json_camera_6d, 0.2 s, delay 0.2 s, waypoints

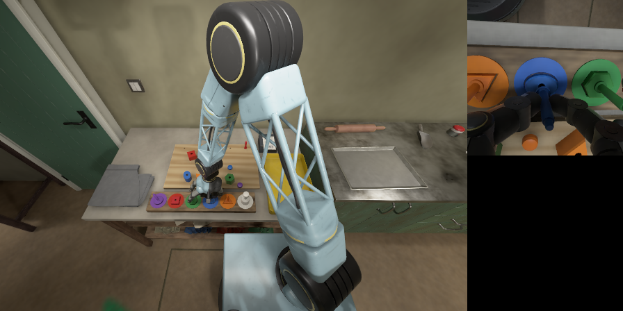R -124 203 890, -10 62 78, -99 -7 -7, 5, tips 0 -16 175, 30 95 176, 0 13 177, -30 96 176. Base. Camera 924, 0 -62 -78
{"arm": {"position": [-0.124, 0.203, 0.890], "rotation": [-0.010, 0.780, -0.626, -0.995, -0.072, -0.074], "gripper": 0.005, "thumb": [0.000, -0.016, 0.175], "index": [0.030, 0.095, 0.176], "middle": [0.000, 0.013, 0.177], "ring": [-0.030, 0.096, 0.176]}, "base": [0.000, 0.000, 0.000]}

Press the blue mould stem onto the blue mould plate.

{"arm": {"position": [-0.123, 0.216, 0.907], "rotation": [-0.001, 0.781, -0.624, -0.995, -0.060, -0.074], "gripper": 0.000, "thumb": [0.000, 0.004, 0.166], "index": [0.030, 0.094, 0.176], "middle": [0.000, -0.017, 0.161], "ring": [-0.030, 0.096, 0.176]}, "base": [0.000, 0.000, -0.001]}
